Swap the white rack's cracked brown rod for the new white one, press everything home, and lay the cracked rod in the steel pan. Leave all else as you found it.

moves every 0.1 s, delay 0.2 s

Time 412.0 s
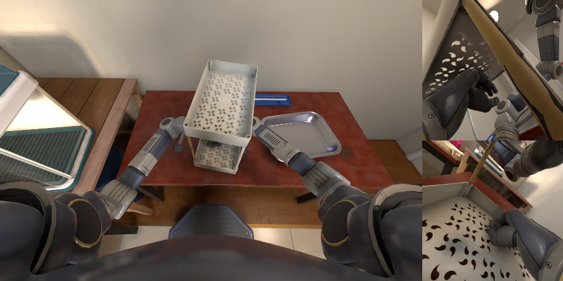C559 R501666345465593501407465510000t534569597i520547559m506540564r490537559l478537555e585612283 L518613336595531500469595498008t515465624i521442625m504442625r488442622l472439609e427623272 E500559

Lm500500499
R502521496 L499489502
R502521493t497478516 L500489508
R502521496 L496489499e487493507
R501522503 L489489478m500500501
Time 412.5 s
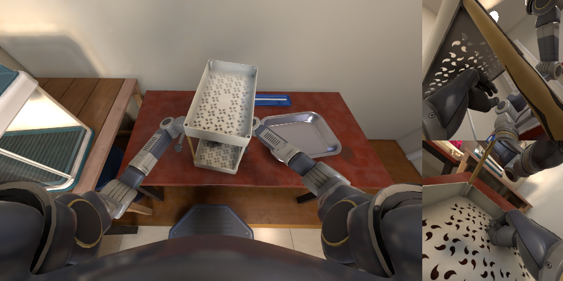C559 R501666345465593502407465510000t534569597i520547559m506540564r490537559l478537555e586613282 L518613337595532499468595498007t515465624i521442625m504442624r488442622l472439609e427622273 E500559

R501522501 L490489483
R503522491t496477517 L501489513
R504522492 L503489516
R502521502t496476518 L493489486
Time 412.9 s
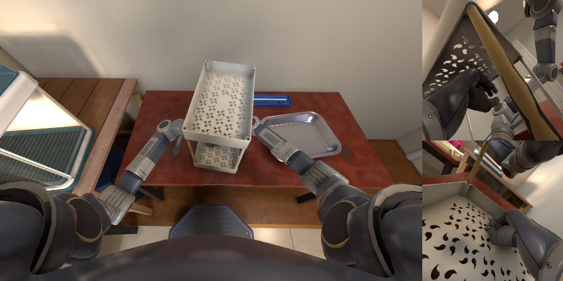C559 R501667345465594501407465510000t535570596i520547559m506540564r490537559l478537555e585613282 L516614334595532499468595498007t515465624i521442625m504442625r488442622l472439609e426623272 E500559

Rt497475518 L491489482
R503521492t496475518e498505493 L503489512m500499500e489488522
Rt495474518 L504489516
R502521502t496474518 L494489486
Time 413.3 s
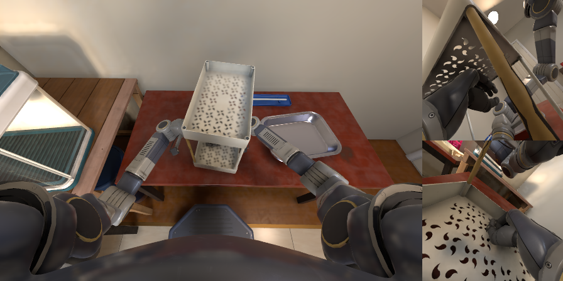C559 R500667345465593501407465510000t535570597i520547559m506540564r490537559l478537555e585613283 L515614334595532499468595498007t515465624i521442625m504443625r488442622l472439609e426623272 E500559

Rt497473518i500501499 L492489482
R502521492 L503489512
Rt495473519 L504489516
R502521502t496472519i499500499 L494489486e490500491
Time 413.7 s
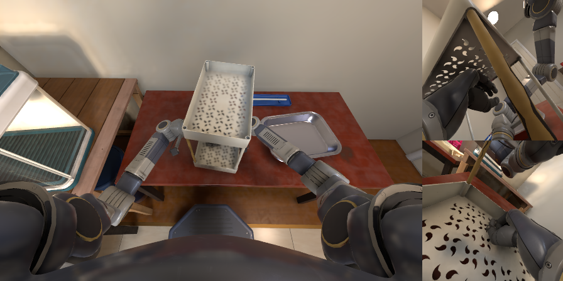C559 R501667346465593501407465510000t535570597i520548559m506540564r490537559l478537555e585613283 L515614334595532499468595498008t515465624i521442625m504442625r488442622l472439609e426623271 E500559

R501521502 L492489482
R503521491t496471519 L503489513
L505489516
R501522502t496471519 L494489486
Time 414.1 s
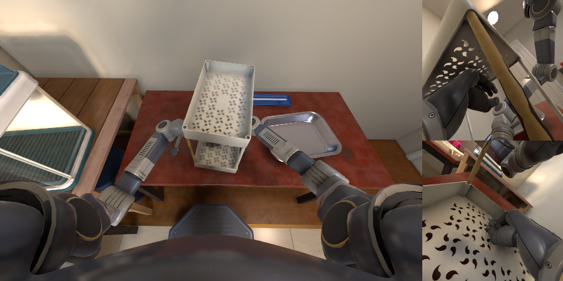C559 R500667345464593501407465510000t535570598i519548558m506540564r490537559l478537555e585613283 L515613334595532499468595498008t515465624i521442625m504442625r488442622l472439609e426623271 E500559

Rt497470519i500500499 L491489482
R503521491 L503489513e489488523
R505521492 L505489516
R502522502 L494489486m499500501
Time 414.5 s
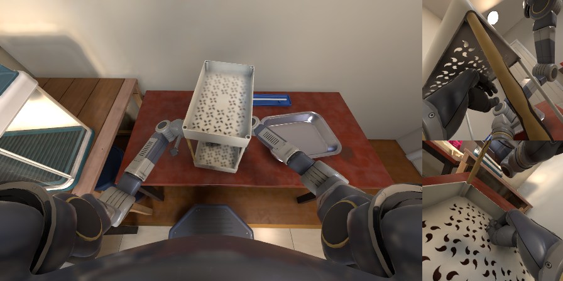C559 R500667346464593501407464510000t535570598i519547558m506540564r490537559l478537555e585613283 L515613334595532499468595498008t515465624i521442625m504442625r488442622l472439609e426623271 E500559

R501522502 L491489482
R502522491t497470518 L503489513
L505489516
R502522502 L494489486m501500500e490499491
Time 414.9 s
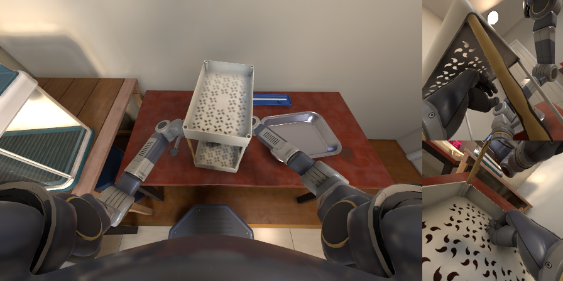C559 R501666346464593502407464510000t534570598i519547558m506540564r490537559l478537555e585613283 L515613334595532499468595498008t515465624i521442625m503442626r488442622l472439609e426623271 E500559

R501522502 L491489482m501500499
R502522491t497470518i500500501 L503489513
Rt496470518 L505489517
R502522502t497470517 L494489487
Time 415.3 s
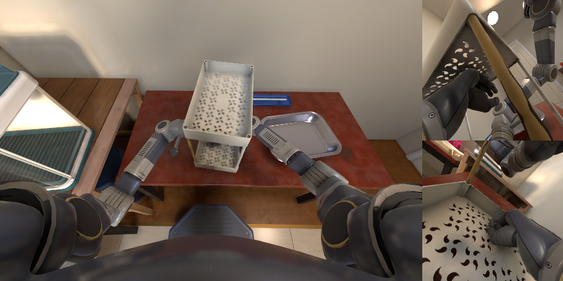C559 R500667346464593502407465510000t535570598i519547558m506540564r490537559l478537555e585613283 L515613333595532499468595498007t515465624i521442625m504443625r488442622l472439609e426623271 E500559

R501522502t498470517 L491489482
R503522491e499505493 L503489512e489488522
L504489516
R502522502 L494489487
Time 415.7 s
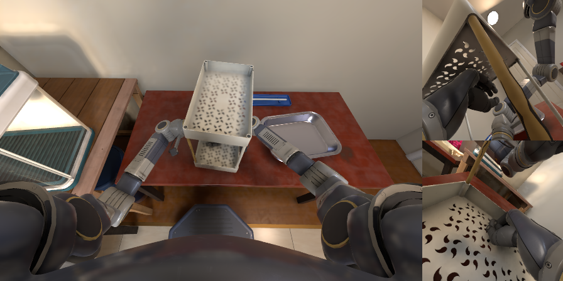C559 R500667346464593501407465510000t535570597i519547558m506540564r490537559l478537555e585613283 L515613333595532499468595498007t515465624i521442625m504442625r488442622l472439609e426623271 E500559

L491489483
R502522491 L502489513
L504489516
R502522501t497471517 L494489486e490500491
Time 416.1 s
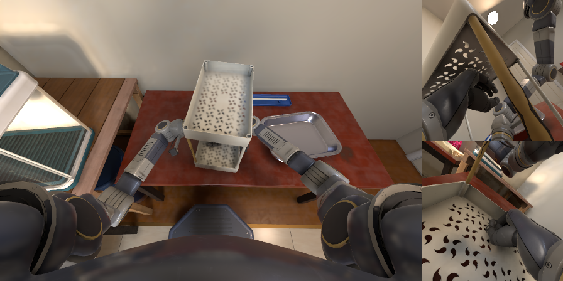C559 R500667346465593501407465510000t535569597i519547558m506540564r490537559l478537555e585613283 L515613333595532499468595498007t515465624i521442625m504442625r488442622l472439609e426623271 E500559

L491489483
R503522491 L502489513m500499501
R505522492 L504489516
R502522502 L494489486
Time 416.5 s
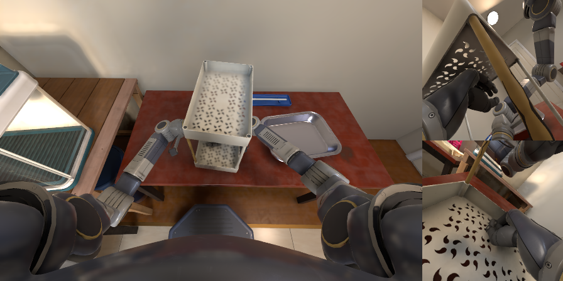C559 R500667345465594501407465510000t535569597i519547558m506540564r490537559l478537555e585613283 L514613333595532499468595498007t515465624i521442625m504442625r488442622l472439609e425623271 E500559

L491489483
R502522491 L503489513e489487523
L504489516
R502522501 L493489486m499500499
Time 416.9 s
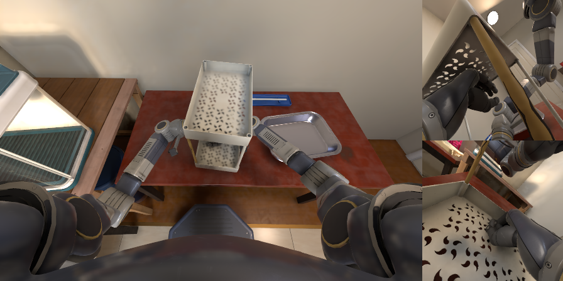C559 R500667346465594501407465510000t535569597i519547558m506540564r490537559l478537555e585613283 L514613333595532499468595498008t515465624i521442625m504442626r488442622l472439609e425623271 E500559

L491489482
R503522492 L503489513
Rt496472518 L505489517m500499500
R502522501 L494489487e490500491
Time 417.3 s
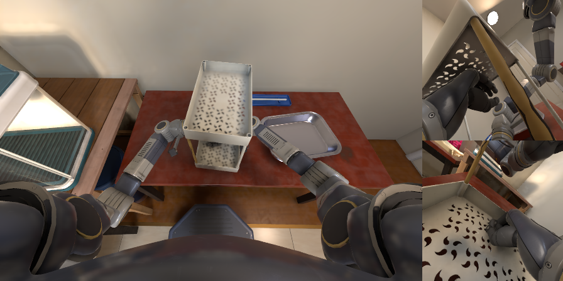C559 R500667346465594501407465510000t535569597i519547558m506540564r490537559l478537555e585613283 L514613333595532499468595498007t515465624i521442625m503443625r488442622l472439609e426623270 E500559

L491488482m501499500
R502522491 L502489513
R504522492t495472518 L504489517m501499501
R502522502 L493489486
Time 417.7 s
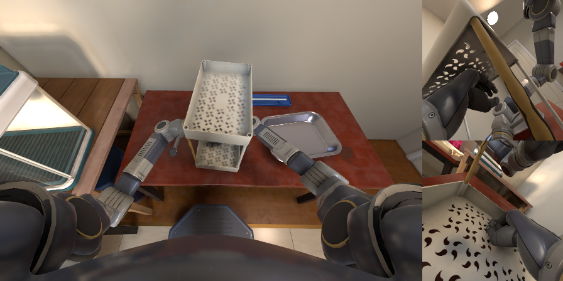C559 R500667346465594501407465510000t535569597i519547558m506540564r490537559l478537555e585613283 L514613333595532499468595498008t515465624i521442625m504442625r488442622l472439609e425623271 E500559

R501522502 L491488482
R503522491e498506492 L503489513e489487523
R505522489 L506489522
R503522496t497473518 L499489503
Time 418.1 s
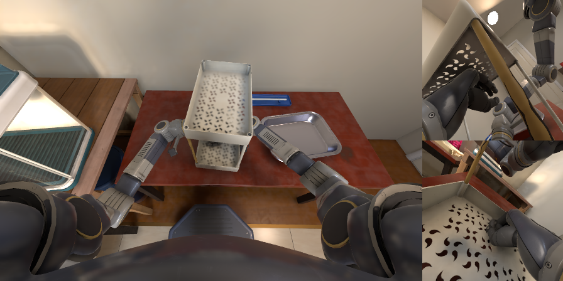C559 R500667346465594501407465510000t534569597i519547558m506540564r490537559l478537555e585613283 L514613333595532499468595498008t515465624i521442625m504441626r488442622l472439609e425623270 E500559

R501522499 L494488489m499500500
Rt498473518 L495488492m499501500
hold
hold
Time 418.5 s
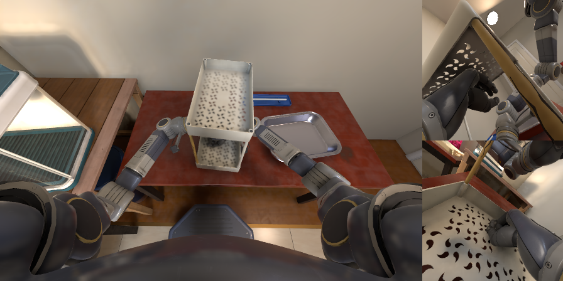C559 R501667345465594501407465510000t534569598i519547558m506540564r490537559l478537555e585613283 L515613334595532500468595499008t515465624i521442625m504442626r488442622l472439609e426623269 E500559

hold
hold
R502522494 L498489507
R502522493 L498489510m500499499
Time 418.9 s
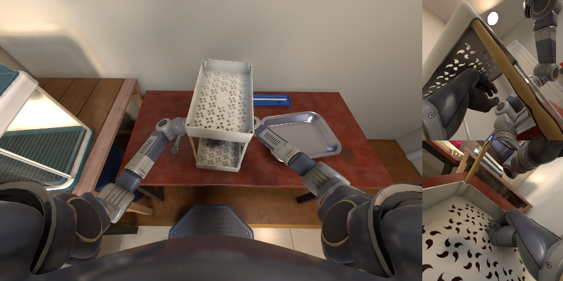C559 R501667345465593501407465510000t534569598i519547558m506540564r490537559l478537555e585613283 L515613334595532499468595499007t515465624i521442625m504443626r488442622l472439609e425623269 E500559

R501522499 L494490493
R500522503t499473517 L490490478e489503481
R502522496 L496490500e488493507
R505522489 L502490525m501499501e490484534
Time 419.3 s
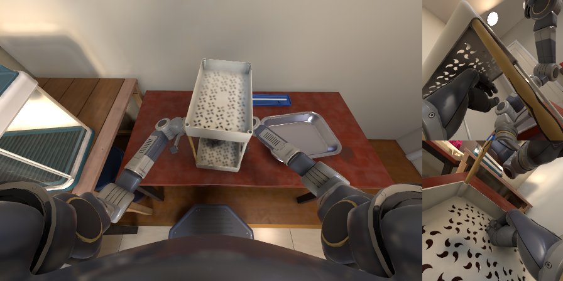C559 R500666346464593501407464510000t535569597i519547559m506540564r490537559l478537555e584612284 L513613332595532500468595498007t515465624i521442625m504442624r488442622l472439609e425624266 E500559

R504522496 L498490506e491493511
R501522504 L492490479e491504480
R502522497 L496490496
R504522489 L503490523
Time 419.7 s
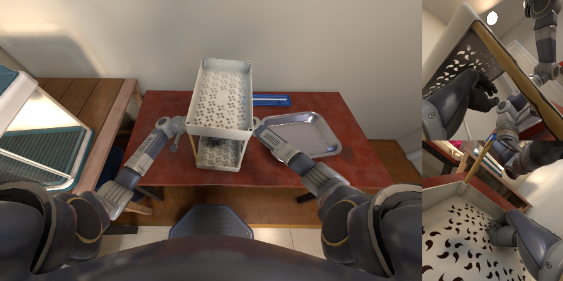C559 R500667346464593501407465510000t535569597i519547559m506540564r490537559l478537555e584612284 L513613332595533500467595499008t515465624i521442625m504442625r488442622l472439609e424624267 E500559

R503521495t496474518 L499490505
R500522503 L492489478e491504480
R502522497 L495490496m499500500e489496501
R505521489 L503490523e491485532
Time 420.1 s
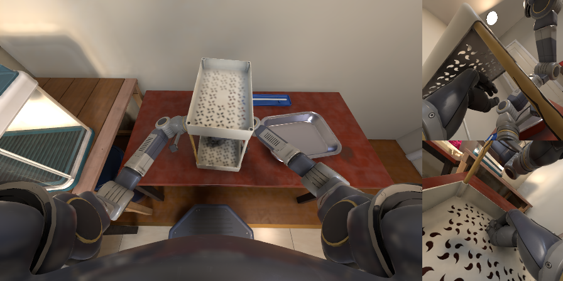C559 R500667346464593501407465510000t535569597i519547559m506540564r490537559l478537555e584613283 L513613332595533500467595499008t515465624i521442625m505442625r488442622l472439609e425624267 E500559

R503521496t497473518 L499490505e491493511
R500522504 L492489478e492504479
R501522496 L496490496e491496500
R505521488 L503490523e491485532
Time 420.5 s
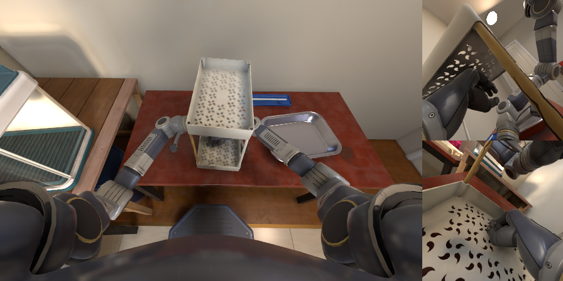C559 R500667346464593501407464510000t535569597i519547559m506540564r490537559l478537555e584613283 L513613332595533500467595499007t515465624i521442625m504442625r488442622l472439609e424624267 E500559

R504521496 L499490505m500499501e491493511
R500522504 L492489478e492504479
R501522497 L495490496e491496501
R504521488 L503490523
